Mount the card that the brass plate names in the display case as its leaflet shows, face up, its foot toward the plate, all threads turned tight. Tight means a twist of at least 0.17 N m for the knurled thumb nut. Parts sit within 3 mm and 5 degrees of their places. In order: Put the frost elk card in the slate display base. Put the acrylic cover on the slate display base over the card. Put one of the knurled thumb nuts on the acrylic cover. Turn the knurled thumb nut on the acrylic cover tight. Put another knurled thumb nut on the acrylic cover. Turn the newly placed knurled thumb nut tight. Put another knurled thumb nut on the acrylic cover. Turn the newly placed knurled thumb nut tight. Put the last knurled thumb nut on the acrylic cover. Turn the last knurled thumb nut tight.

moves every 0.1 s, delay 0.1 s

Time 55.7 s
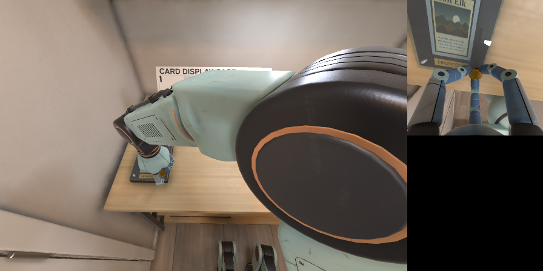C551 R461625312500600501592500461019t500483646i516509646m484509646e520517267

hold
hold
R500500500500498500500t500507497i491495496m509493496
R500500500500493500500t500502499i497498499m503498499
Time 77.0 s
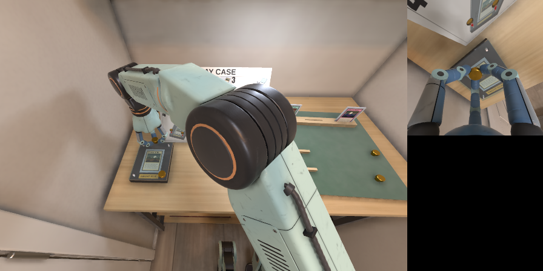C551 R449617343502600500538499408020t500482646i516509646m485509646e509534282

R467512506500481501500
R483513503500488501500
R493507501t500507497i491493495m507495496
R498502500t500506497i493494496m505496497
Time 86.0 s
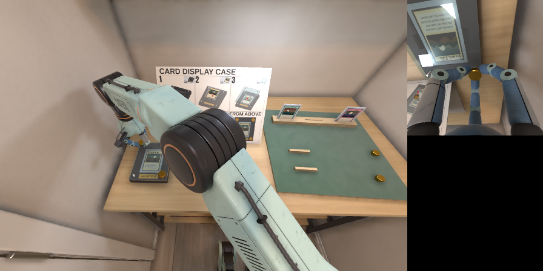C551 R436625345500600501428499569019t500482646i516508646m485509647e498548286

R500500500500549501500
R500500500500530500500
R500500500500511500500
Rt500508497i488496495m511494495
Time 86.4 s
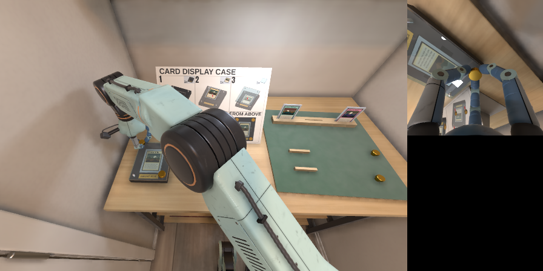C551 R436625345500600500485499599019t500482646i516508646m485509647e498548286

Rt500506497i490497496m509495495
Rt500505498i493497497m507496497
R500500500500498500500t500502499i497499499m502499499
R500500500500493500500t500499500i501500500m499500500
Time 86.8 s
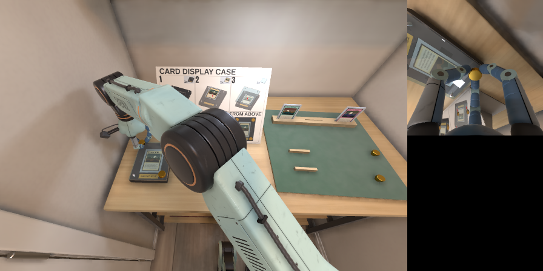C551 R436625345499600501487499599020t500482646i516509647m484509647e498547286

R500500500500475500500t500497500i503501500m497501500
R501500500499457500500t500496500i504502500m497502500
R501500501499449500500
R500500501500448500500m497502500
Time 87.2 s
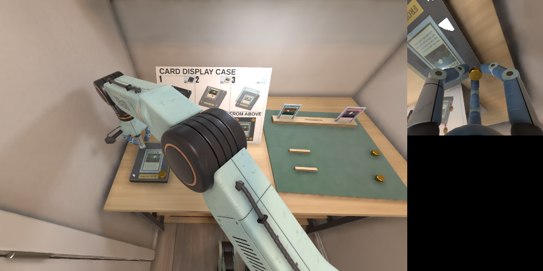C551 R436624345499600500444500583027t500478647i519510647m481510647e499547286

R500500500500448500500t500499500m498501500
R500499500500448500500
R500499500500447500500
R500500500500447500500
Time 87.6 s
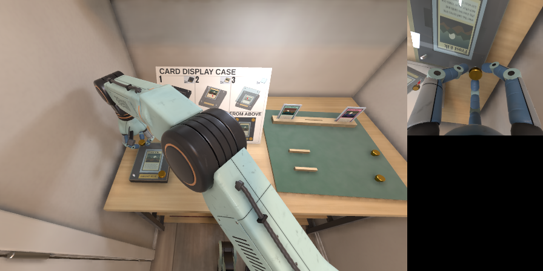C551 R436624345499600500401499517031t500477647i521511647m479512647e499548286

R500500500500448500500i500501500
R500500500500448499500
R500500500500448499500m501500499
R500500500500448500500
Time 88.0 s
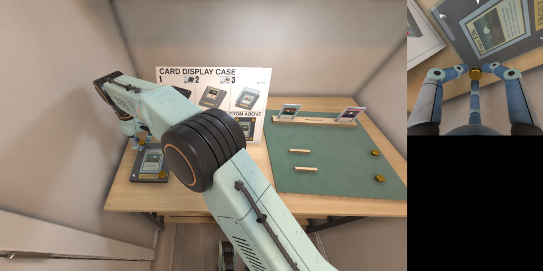C551 R436624345500600500419500441031t500477647i520512647m479512647e498548286

R500499500500447500500
R500499500500448500500
R500500500500447500500
R500500500500447500500
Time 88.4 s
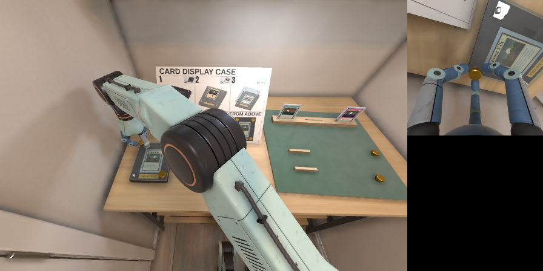C551 R436624345500600501487501401030t500477647i520512647m480512646e498547286

R500500500500447500500
R500500500500450500500
R500500500500470500500
hold
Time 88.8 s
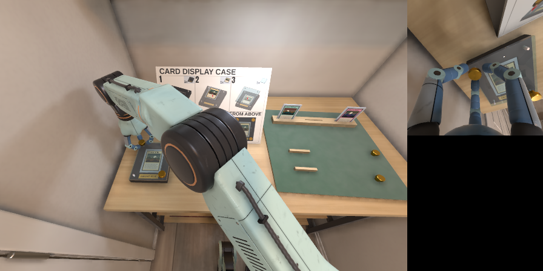C551 R436624345499600501558501418030t500477647i520512647m480512646e499547286

R500500500500499500500
hold
Rt500506500i495497500m504497500
R500500500500502500500t500510500m508495500
R500500499500507500500t500505500i495497500
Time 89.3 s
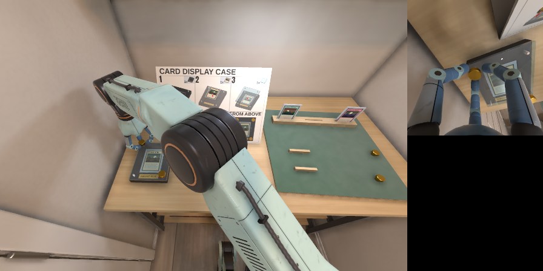C551 R436624345499600501560501420026t500480647i519511647m482511646e499547286

R499500499500524500500t500500499i495497500m499500500
R500501500500542500500t500503499i498499499m502498499
R500501500500551501500t500508498i493497497m506495497
R499500499500553501500t500512496i489495494m512492494
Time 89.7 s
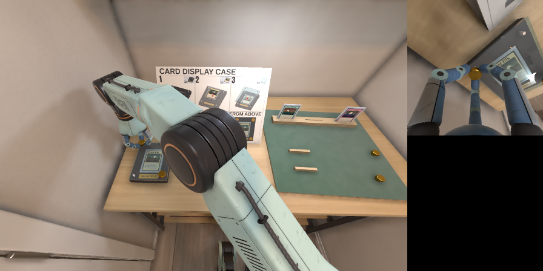C551 R436624345499600501519501402022t500482647i516509647m483510647e499547286

R499500499500553500500t500513495i486494493m514491493
R499500499500553500500
R499500499500552500500m513491493
R499500499500552500500
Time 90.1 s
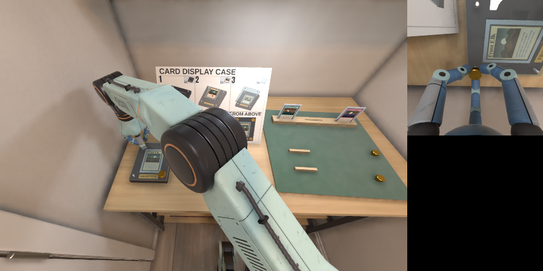C551 R436624345499600501442501418019t500483647i516508647m485510647e499547285

R499500500500553501500m512490493
R499500500500553501500
R499500500500553500500
R499500500500553500500
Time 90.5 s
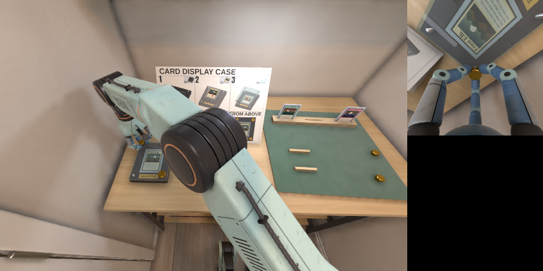C551 R436624345500600501401500486019t500483647i516508647m485510647e498547286

R499500500500552501500
R499500500500553501500
R499500500500552500500
R499500500500552500500
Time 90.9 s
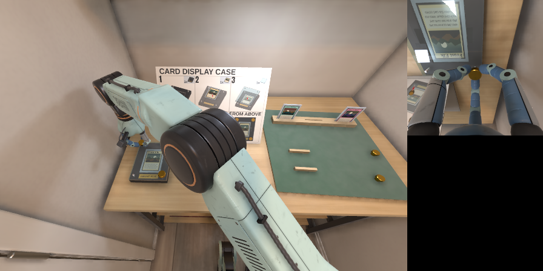C551 R436624345500600501421499561019t500483647i516508647m484510647e498547286

R500500500500553501500
R500500500501549501500
R500500500500530500500
R500500500500510500500
